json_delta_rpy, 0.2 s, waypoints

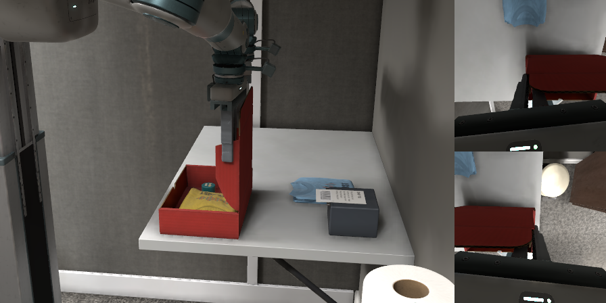R 489 -139 199, -1 0 -100, -13 -99 0, 9. L 488 119 199, 0 1 -100, 12 -99 -1, 9. Base. Camera 646 -1348 634, -12 94 -33, 99 13 0

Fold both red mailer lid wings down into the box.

{"right": {"position": {"x": 1.4, "y": 6.0, "z": 0.1}, "rotation": {"roll": 0.0, "pitch": 0.1, "yaw": -6.5}}, "left": {"position": {"x": 1.8, "y": -5.0, "z": 0.1}, "rotation": {"roll": 0.0, "pitch": 0.1, "yaw": 7.0}}, "base": {"forward": -0.2, "left": 0.0, "turn_left": 0.0}}
